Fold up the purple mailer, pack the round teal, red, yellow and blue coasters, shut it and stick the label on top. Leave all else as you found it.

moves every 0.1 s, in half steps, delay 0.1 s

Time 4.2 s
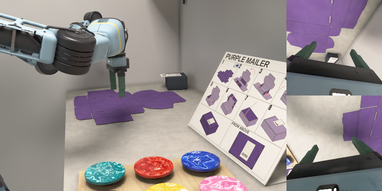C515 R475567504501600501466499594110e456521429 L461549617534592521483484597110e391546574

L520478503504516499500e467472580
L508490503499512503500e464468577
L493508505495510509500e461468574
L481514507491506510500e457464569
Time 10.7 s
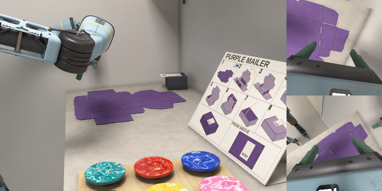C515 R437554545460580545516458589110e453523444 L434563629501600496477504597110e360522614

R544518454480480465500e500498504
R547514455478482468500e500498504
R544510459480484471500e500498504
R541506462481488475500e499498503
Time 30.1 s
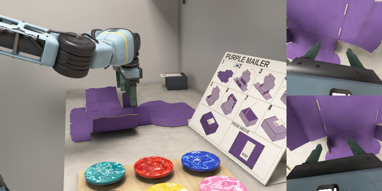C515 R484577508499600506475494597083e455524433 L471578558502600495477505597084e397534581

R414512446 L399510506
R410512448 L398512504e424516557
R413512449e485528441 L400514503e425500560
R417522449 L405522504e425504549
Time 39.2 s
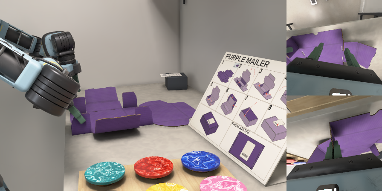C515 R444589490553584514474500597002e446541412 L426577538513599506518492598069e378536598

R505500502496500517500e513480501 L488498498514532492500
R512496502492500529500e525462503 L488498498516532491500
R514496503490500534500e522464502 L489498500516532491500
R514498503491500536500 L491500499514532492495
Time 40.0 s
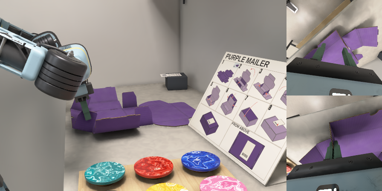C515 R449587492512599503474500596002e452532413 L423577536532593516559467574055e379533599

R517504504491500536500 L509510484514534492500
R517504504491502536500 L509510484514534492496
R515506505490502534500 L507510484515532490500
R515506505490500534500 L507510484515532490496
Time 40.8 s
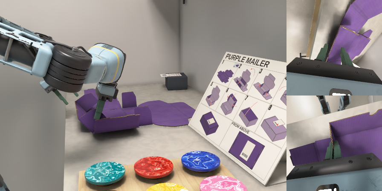C515 R455588494464593490474500597002e453531425 L426581530552584515579446528041e384531597

L517524495509518494500
L525540503503506497492
L532548509
L529544508498500501487
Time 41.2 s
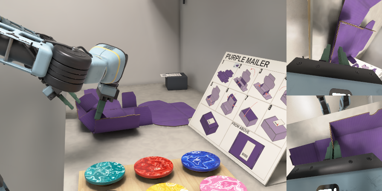C515 R455588493464593491474500597002e453531425 L431589529556582514579442519026e384533596

L519526505
L507510501500500500488
hold
R500504500 L500502500
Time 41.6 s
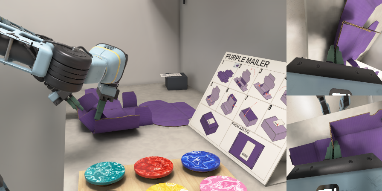C515 R455588493464593491474500597002e453531425 L434592530556582514579442520003e383533595

hold
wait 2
R500504500501500502510
hold
R500500500500500500500
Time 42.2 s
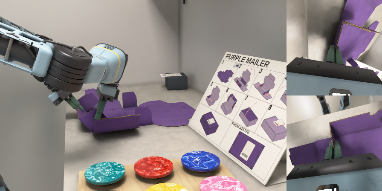C515 R455589493464593491474500597012e453531425 L434593530557581513579442520003e383534596

hold
R500500500500500500512
hold
hold
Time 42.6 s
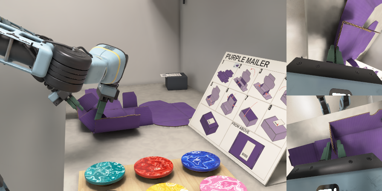C515 R455589494464593491474500597024e453531425 L434592530557581513579442520003e383534596

hold
R510480503500500500518
R524444506500502500500
R532430509499506498516 L503500501499500509500
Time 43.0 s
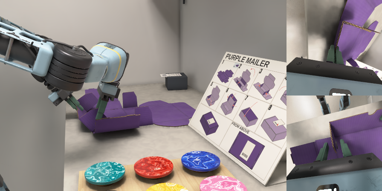C515 R458583494464593491475500597042e454528425 L434592530557581513579442520003e383534596

R532444509497514497500 L505498502496500523500
R530466510496522495506 L508498503493500531500
R529486508495530493500 L510498504494500533500e523470499
R526498507494534491507 L510498503494500533500
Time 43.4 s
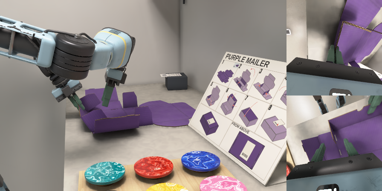C515 R464574496466594494490503599060e456523427 L435592531541591509588458522003e386529596

R526500507494534491500 L510498503494500535500
R525500509496534491506 L510498503494500535500
R525502507496534491500 L510500503494500533500
R524502506495536493507 L510500503496500532500
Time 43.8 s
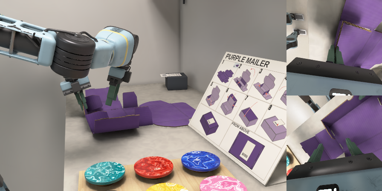C515 R469575498471596498513506599073e456523427 L437591531521598504595479523003e389526595

R526502507497536493500 L510502504496500532500
R525502509496534491506 L508504503496500527500
R525502507494534491500 L503506501
R525502507494534491507 L500508500
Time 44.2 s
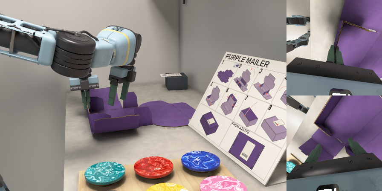C515 R475575499477597502543508590086e456522427 L439590531501600499597500524003e393524592

R525502507494534491500
R525500507496534491506
R525500507496534491500
R526502507494534491506
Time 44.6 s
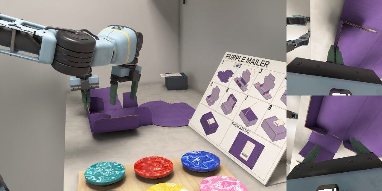C515 R480575501484599504566507575099e456521428 L439590531501600499597499524003e393524592

R526502507494534491500
R527502509496534491504
R527504509496534491500
R527506509494534491500
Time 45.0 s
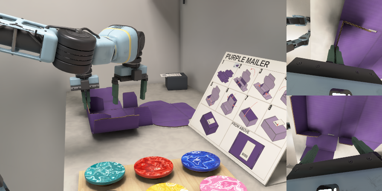C515 R486576502492600503583505555109e456521431 L439590531501600499597499524003e393524592

R529508508494536491500
R531516507497532493500
R526528507497528493500
R519546505498522494500
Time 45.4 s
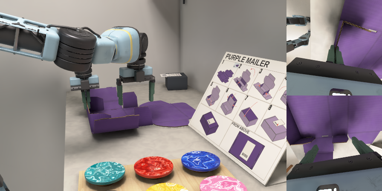C515 R492580504498600501594502533109e455521436 L439590531501600499597499524003e393524592

R512566504499514496500
R508562499
R502532499499502498500
hold
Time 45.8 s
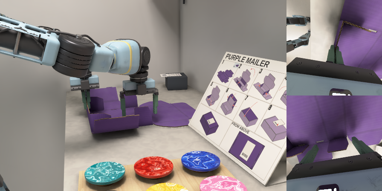C515 R494591505500600500597500526109e453525440 L439590531501600499597499524003e393524592

hold
hold
hold
R490502497
R481500495
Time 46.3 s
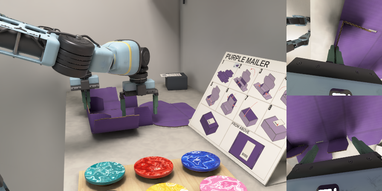C515 R494590504500600500597500526109e453525439 L439590531501600499597499524003e393524592

R476488494e502508478
R476472494500500500495e503504475
R474466493
R471470492501500502485
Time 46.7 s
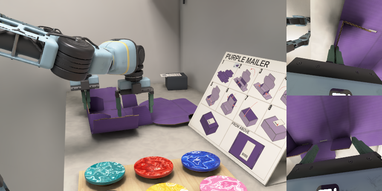C515 R489586503501600500597499526105e454526433 L439590531500600499597500523003e393524592

R467472492 L501508502
R462478491499500503482
R460486490
R457496489499500503487
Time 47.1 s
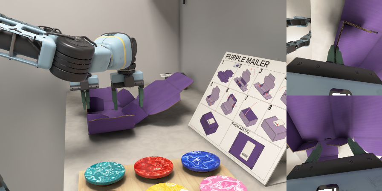C515 R482581501501600501597499526074e455525427 L439590531500600499598500521003e393524592

R454506488
R457516489500500504496
R461522490
R468526491
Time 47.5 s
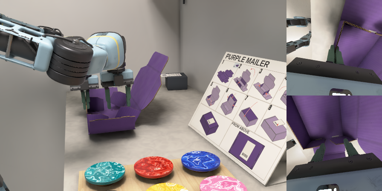C515 R473580499501600501597498526060e454528423 L439590531500600499598500521003e393524592

R475530491497500503500
R482530492
R491526495
hold
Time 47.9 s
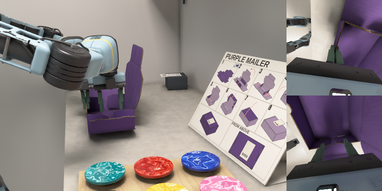C515 R468582498502600501597498526059e453529421 L439590531501600499598500521003e393524592

hold
hold
L502502506503496501518
L502492506503496501527
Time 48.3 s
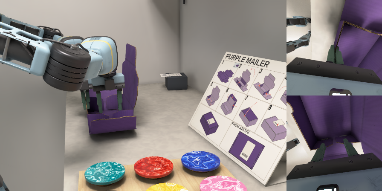C515 R468583498502600501597498526059e453530421 L439590531501600499598500522003e393524592

L504470505
L504450505500496500506
L503446514496490501500
R503518497 L504452526493482503500
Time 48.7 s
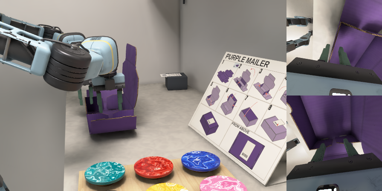C515 R468583498501600500597499526059e453529422 L439583532500600499597500525028e393520594

L506468541489474504500
L507484549486470503495
L506494553486466503500e462492535
L507496555487466505500
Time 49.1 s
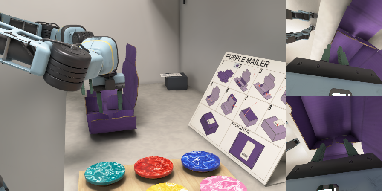C515 R468583498501600500597499526059e453529421 L440577541499600491590505544023e386518602

L507494555486466503500
L506494553486466503495
L506494553484466504500
L507496555485466506500
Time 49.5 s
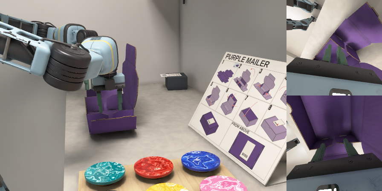C515 R468583498501600500597499526059e453529421 L441575553500598480575513565018e377517608

L507496555487466505500
L506494553486466503495
L506494553486464503500
L507496555486464503500
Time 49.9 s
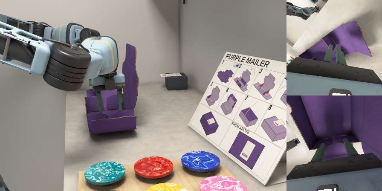C515 R468583498501600500597499526059e453529421 L442573565503595470555523580013e369517612

L507496555486466503500
L508496553484466504496
L512504551484466504500
L516512552486466503500
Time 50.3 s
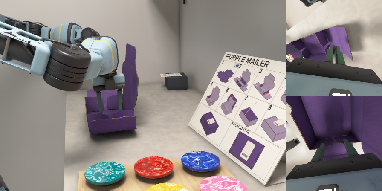C515 R468583498501600500597499526059e453529421 L444572577510592461531534589009e363517614

L522520549487466505500e494502502
L526526548487466505491
L527536541486466503500
L523548532486466503500
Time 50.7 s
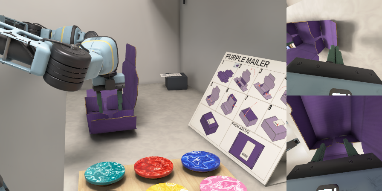C515 R468583498501600500597499526059e453530421 L448577587518588455507544589000e363519614

L518564519486466503500
L513574506488468503500
L506552500492480501500
L504518499
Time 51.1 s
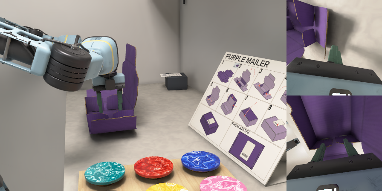C515 R468583498501600500597499526059e453530421 L451591591526584452484553584000e363526612

hold
hold
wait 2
L504502500
hold
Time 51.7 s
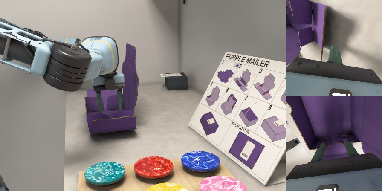C515 R468583498501600500597499526059e453530421 L452591591527583452484553583000e363526612

hold
hold
L509514473489500500500
L512522450480498497521
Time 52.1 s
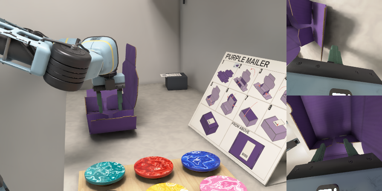C515 R468583498501600500597499526059e453530421 L452592588528582449484556581000e364527611

L511498452481498495500
L508462471488496492538
L508454477492494490500e480482514
L507464474494494491530e483486511
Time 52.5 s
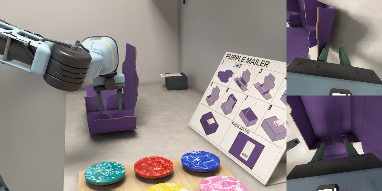C515 R468583498501600500597499526059e454530421 L454588581532575443485564575039e362529610

L510472466494492490500e481496507
L511482457495490487520
L512488450495488487500
L513490441497488486504
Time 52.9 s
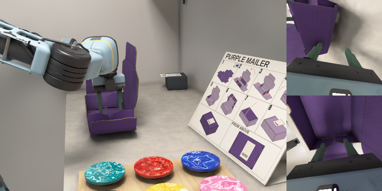C515 R468583498501600500597499526059e453529421 L455583573543570442485568572075e358528612

L516498433501488487500
L516502431506488489494
L514504438513490490500
L511504448521492494486
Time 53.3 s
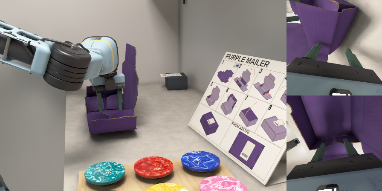C515 R468583498501600500597499526059e453529422 L459582557555567451485567573073e358529612

L509508462529494497500
L508510471533494497492e530504488
L508512482534494499500
L506516489536496503493
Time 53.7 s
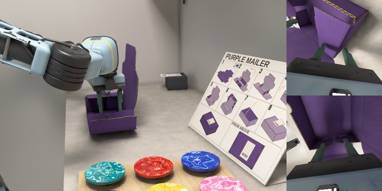C515 R468583498501600500597499526059e453529422 L460583551559575470483549586057e364530609

L504518494538498504500
L504520494536498503490
L503526497534498504500
L501528497534500504490
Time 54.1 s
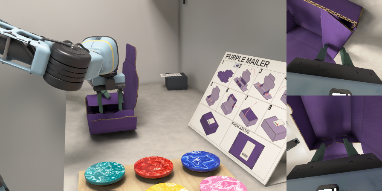C515 R468583498501600500597499526059e453529422 L460586551559581493480523595041e371533605

L500534504534500504490
L498534512530500505490
L498530516521500504490
L499524513510500503490
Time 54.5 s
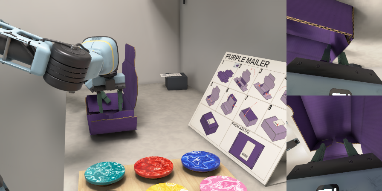C515 R468583498501600500597499526059e453529422 L460590552558581510480503598023e375535601

L497520514503500503490
L498518512501500502491
L499524509e500500500
L500534506
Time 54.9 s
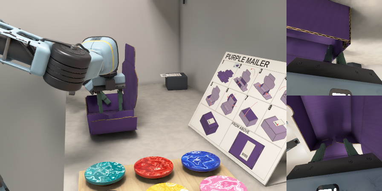C515 R468583498501600500597499526059e453529422 L459592553559580512480500598011e374535601

R502516499 L500542504
L500548504500500506500
L499544503
L499546503
